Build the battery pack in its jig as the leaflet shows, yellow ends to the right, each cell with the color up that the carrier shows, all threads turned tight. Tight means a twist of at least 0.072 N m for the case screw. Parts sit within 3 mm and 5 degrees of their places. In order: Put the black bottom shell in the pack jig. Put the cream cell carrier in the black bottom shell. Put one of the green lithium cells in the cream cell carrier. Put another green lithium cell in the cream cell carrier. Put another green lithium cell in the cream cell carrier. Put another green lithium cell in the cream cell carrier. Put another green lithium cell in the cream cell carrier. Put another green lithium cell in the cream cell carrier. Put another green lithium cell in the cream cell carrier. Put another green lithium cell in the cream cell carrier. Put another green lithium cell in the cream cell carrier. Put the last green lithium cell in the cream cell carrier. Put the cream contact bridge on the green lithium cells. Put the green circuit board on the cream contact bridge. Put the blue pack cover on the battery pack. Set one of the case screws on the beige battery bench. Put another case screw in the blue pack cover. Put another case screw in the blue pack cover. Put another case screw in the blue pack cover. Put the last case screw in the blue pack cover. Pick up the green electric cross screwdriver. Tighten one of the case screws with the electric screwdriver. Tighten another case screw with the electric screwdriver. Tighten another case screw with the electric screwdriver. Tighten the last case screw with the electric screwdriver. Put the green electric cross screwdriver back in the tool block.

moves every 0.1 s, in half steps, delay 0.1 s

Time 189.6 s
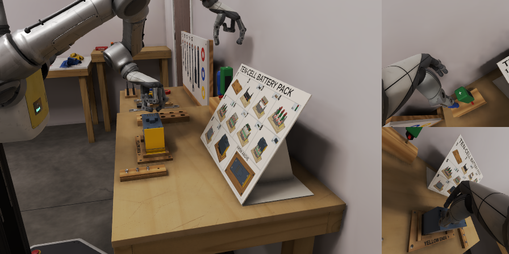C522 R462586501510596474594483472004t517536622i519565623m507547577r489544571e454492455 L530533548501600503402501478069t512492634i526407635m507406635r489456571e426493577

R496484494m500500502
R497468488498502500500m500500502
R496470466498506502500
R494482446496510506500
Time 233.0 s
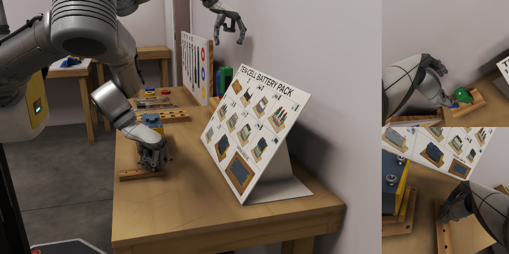C522 R467610440500600500596500472000t519545622i520558623m507548570r489545562e452506380 L530533548500600503402501478069t512492634i526407635m507406635r489456571e426493577

hold
hold
Rt500502499i500498499
Rt500501500i500499500
Rt500499500i500501500
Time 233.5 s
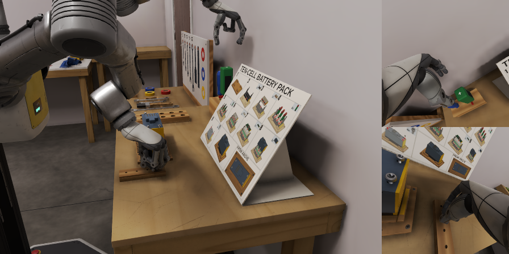C522 R467610440500600500596500472000t519545622i520558623m507548570r489545562e452506380 L530533548501600503402501478069t512492634i526407635m507406635r489456571e426493577

hold
Rt500498500i500502500
Rt500498500i500502500
Rt499495500i499506500m500500501
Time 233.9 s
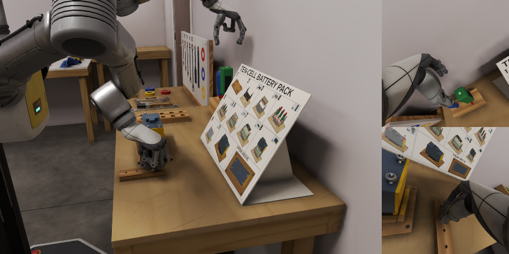C522 R467610440500600500596500472000t519544622i520559623m507548570r489545562e452506380 L530533548501600503402501478069t512492634i526407635m507406635r489456571e426493577

Rt499492500i499510500m500499505r500499504
Ri498510501m500500506r500499506
Ri498508501m500500507r500499506
Rm500500505r500500505
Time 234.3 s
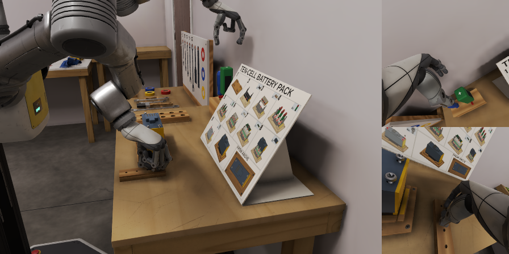C522 R467610440500600500596500472005t517536622i519568623m507547575r489544567e452506380 L530533548501600503402501478069t512492634i526407635m507406635r489456571e426493577

Rm500500504
R498494500i499501501r500500503
R498484496i499500501
R495468486i500497500
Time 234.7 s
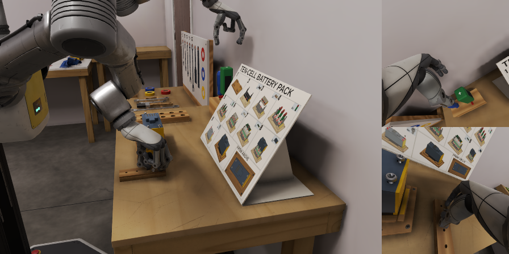C522 R467609440500600500596500472007t517536622i518571624m507547579r489544570e452506379 L530533548501600503402501478069t512492634i526407635m507406635r489456571e426493577

R487452471i501495500e456468458
R487456471i501495499
R491476484
hold
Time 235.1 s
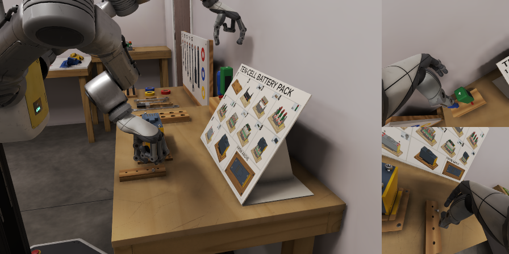C522 R465601435500600500596500472005t517536622i518567624m507547580r489544572e443501371 L530533547501600503402501478069t512492634i526407635m507406635r489456571e426493577

hold
hold
R508494500506502498500
R518492497514504497500
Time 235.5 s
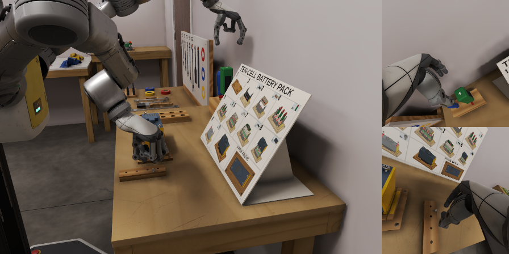C522 R466601435500600500596500472005t517536622i519566624m507547580r489544572e443501370 L530533548500600503402501478069t512492634i526407635m507406635r489456571e426493577

R526498493518504495500
R530506493520504493500
R530510495522504491500
R528512495522504491500
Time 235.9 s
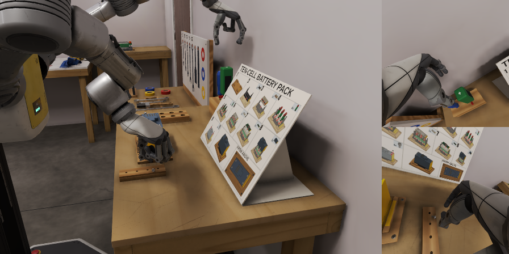C522 R472601434504599514595500469005t517536622i519566624m507547580r489544572e437504362 L530533547501600503402501478069t512492634i526407635m507406635r489456571e426493577

R524514495526502491500
R520514495533502489500
R512512495537502488500
R504510494537500486500
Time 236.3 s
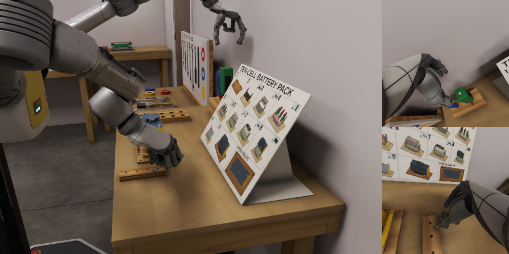C522 R478605434511594533595501468005t517536622i519566624m507547580r489544572e431510354 L530533548501600503402501478069t512492634i526407635m507406635r489456571e426493577

R494508496537498486500
R486506497535496488500
R482502499528496491500
R482500499522496493500
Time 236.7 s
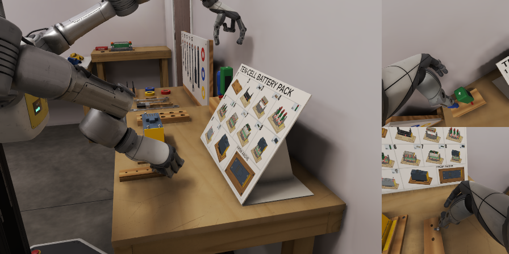C522 R478606434517583553595500469005t517536622i519566624m507547580r489544572e424515347 L530533547501600503402501478069t512492634i526407635m507406635r489456571e426494577

R484500503518496495500e473530477
R484502503516496495500e465544468
R484502499516498495500e461550468
R484500499514498497500e463544472
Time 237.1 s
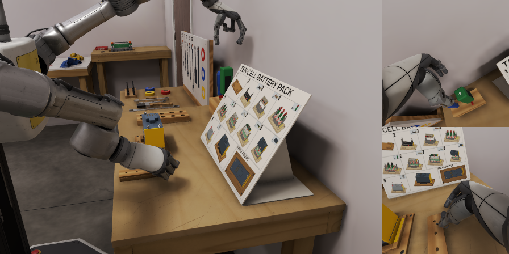C522 R474606434519573566596500472005t517536622i519566624m507547580r489544572e414523340 L530533548500600503402501478069t512492634i526407635m507406635r489456571e426494577

R484498499512498497500e465540476
R484498501510498496500e465540476
R484498505512496497500e465550480
R486498503512496497500e463550480
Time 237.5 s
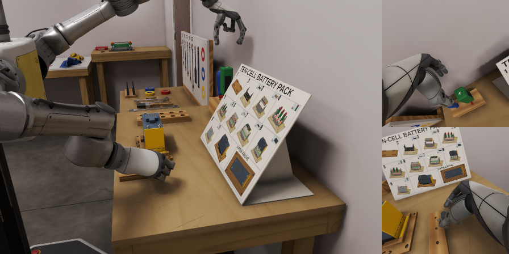C522 R472606434519567571596500474005t517536622i519566624m507547580r489544572e409529336 L530533547500600503402501478069t512492634i526407635m507406635r489456571e426494577

R484498497514498495500e453554478
R478496497516496495500e443560477
R474496499516496495500e443560479
R484496499e466540488
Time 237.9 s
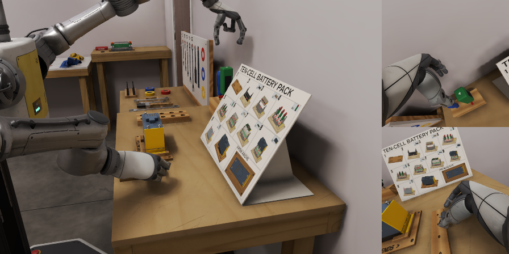C522 R468605435518559579597500477005t517536622i519566624m507547580r489544572e396542331 L530533547500600503402501478069t512492634i526407635m507406635r489456571e426494577

hold
hold
R498498500
hold
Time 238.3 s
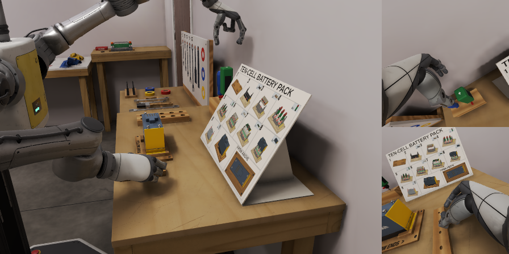C522 R467605435519556581597500477005t517536622i519566624m507547580r489544572e394544330 L530533547501600503402501478069t512492634i526407635m507406635r489456571e426494577

hold
hold
hold
hold
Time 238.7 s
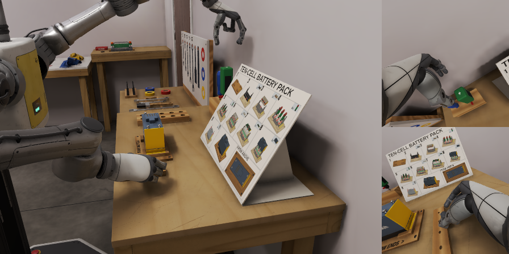C522 R467605434519556581597500477005t517536622i519566624m507547580r489544572e394543330 L530533547501600503402501478069t512492634i526407635m507406635r489456571e426494577

R496498500
hold
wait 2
R498508506
R499518512
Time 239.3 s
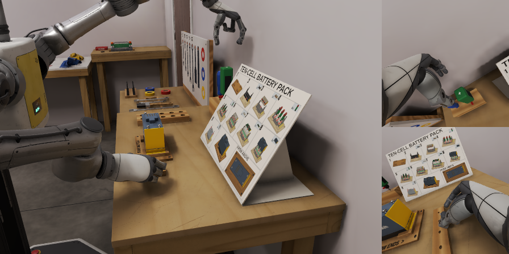C522 R467605434519556581597500477005t517536622i519566624m507547580r489544572e394543330 L530533547501600503402501478069t512492634i526407635m507406635r489456571e426494577

R501518514e502554502
R501514512e500548502
R498508508e498534502
R498502506e500520502
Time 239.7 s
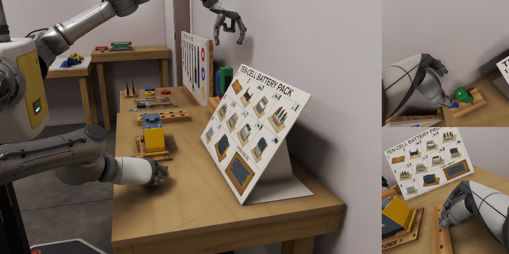C522 R467609437519556581597500477005t517536622i519566624m507547580r489544572e393553331 L530533547501600503402501478069t512492634i526407635m507406635r489456571e426494577

R498500504
hold
hold
hold
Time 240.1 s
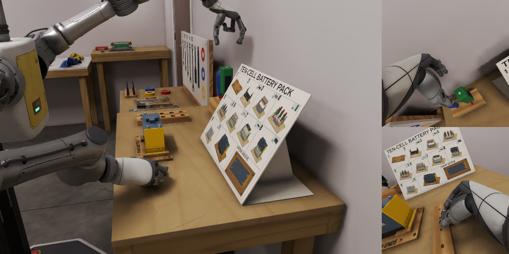C522 R467609437519556581597500477004t517536622i519566624m507547580r489544572e393554331 L530533547501600503402501478069t512492634i526407635m507406635r489456571e426494577

Rt500503500i500497500
Rt500504500i500495500
hold
Rt501504500i501495500
Rt501504500i501495500
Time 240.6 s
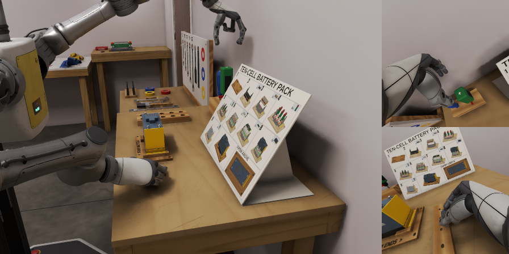C522 R467610437519556581597500477000t518540622i519561624m507547580r489544572e393554331 L530533547501600503402501478069t512492634i526407635m507406635r489456571e426494577

Rt501504500i501495500
Rt500504500i500495500
Rt500501500i500498499
Rt500502499i500497498m500500498r500500498
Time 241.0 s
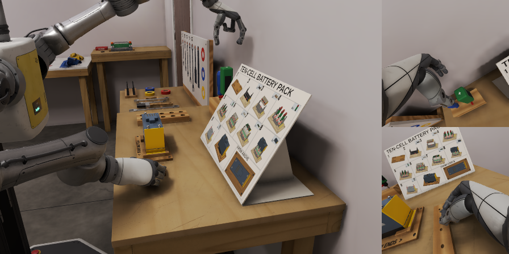C522 R467609437519556581597500477000t518542623i519559625m507547580r489544572e393554331 L530533547501600503402501478069t512492634i526407635m507406635r489456571e426494577

Rm500500497r500500497
Rm500500496r500500497
R496496500r500500497e496508500
Re494512500
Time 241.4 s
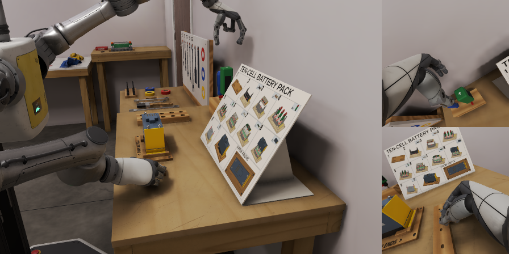C522 R467609437519556581597500477000t518541622i519558624m507547576r489544568e393555331 L530533547501600503402501478069t512492634i526407635m507406635r489456571e426494577

R498494502
Re500508500
R498492502
R498488500e494508500
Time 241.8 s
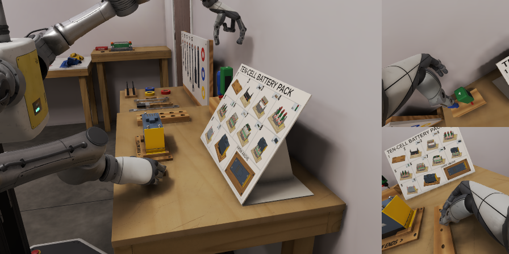C522 R467609437519556581597500477000t518541622i519558624m507547576r489544567e392556330 L530533547501600503402501478069t512492634i526407635m507406635r489456571e426494577

R498480500e496498498
R496480502e500496500
hold
R498494502
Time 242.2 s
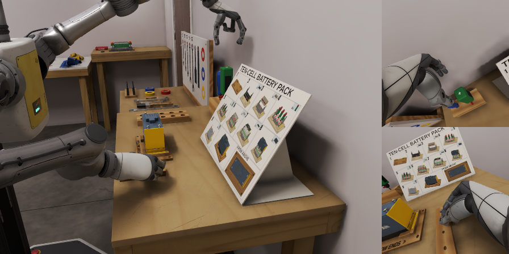C522 R467606437519556581597500477000t518541622i519558624m507547576r489544567e391556330 L530533547501600503402501478069t512492634i526407635m507406635r489456571e426494577

hold
R498498500
hold
R502496502
R522488511490502502500e532510507
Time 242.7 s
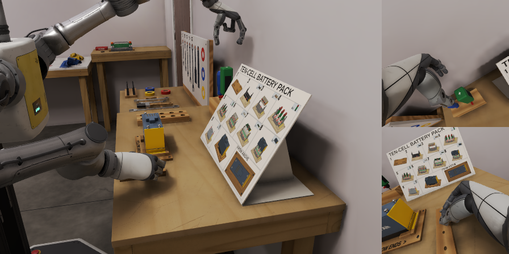C522 R467605437519556581597500477000t518541622i519558624m507547576r489544567e391555330 L530533547501600503402501478069t512492634i526407635m507406635r489456571e426494577

R545482520480502503500e563518521
R569476531472504503500e597518532
R582472536466504504500e616520545
R586468538462504504500
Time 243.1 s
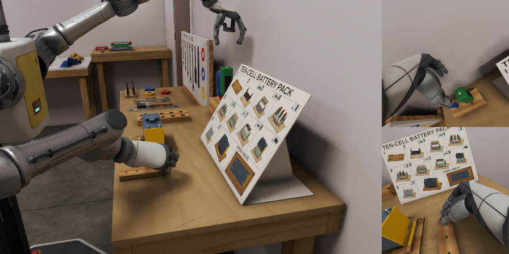C522 R479603441519568571597498475000t518541622i519558624m507547576r489544567e402558334 L530533547501600503402501478069t512492634i526407635m507406635r489456571e426494577

R584466540462504504500
R574466541462504504500
R562466545462504504500e616498583
R546466548462504504500e610486589
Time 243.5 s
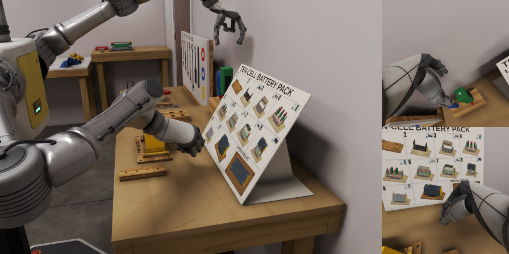C522 R497597449517587546596495473000t518541622i519558624m507547576r489544567e433562351 L530533547501600503402501478069t512492634i526407635m507406635r489456571e426494577

R530466551462504504500
R508470554462506504500
R491470558462506504500
R471470561462504504500
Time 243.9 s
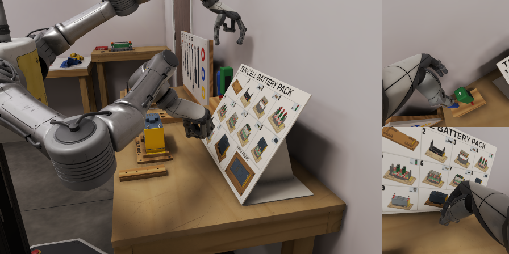C522 R500591459515597521596491472000t518541622i519558624m507547576r489544567e452558371 L530533547501600503402501478069t512492634i526407635m507406635r489456571e426493577

R455470564462504506500e575442615
R439472567462506506500e571414621
R429472569462506506500e558396633 Le506502492
R423472571462504506500e542368644
